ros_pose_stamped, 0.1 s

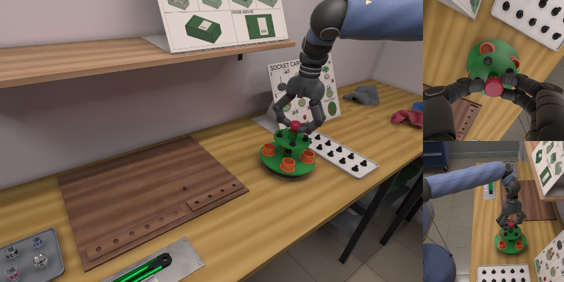R 758 -286 153, -1 1 -100, -89 -46 1, 26, tips 0 -27 158, 15 21 160, -15 22 160. Base. Camera 262 327 574, 71 -43 -55, -48 -87 6
pose: {position: {x: 0.7581, y: -0.2864, z: 0.1528}, orientation: {x: 0.854, y: -0.520, z: -0.006, w: 0.000}}
gripper: {position: 0.0261}
thumb: {thumb_x: 0.0000, thumb_y: -0.0269, thumb_z: 0.1583}
index: {index_x: 0.0152, index_y: 0.0210, index_z: 0.1601}
middle: {middle_x: -0.0152, middle_y: 0.0222, middle_z: 0.1599}
base: {forward: 0.0000, left: 0.0000, turn_left: 0.000}

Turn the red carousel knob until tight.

pose: {position: {x: 0.7597, y: -0.2864, z: 0.1532}, orientation: {x: 0.721, y: -0.693, z: -0.003, w: -0.001}}
gripper: {position: 0.0114}
thumb: {thumb_x: 0.0000, thumb_y: -0.0195, thumb_z: 0.1553}
index: {index_x: 0.0152, index_y: 0.0141, index_z: 0.1577}
middle: {middle_x: -0.0152, middle_y: 0.0150, middle_z: 0.1569}
base: {forward: 0.0000, left: -0.0001, turn_left: 0.000}
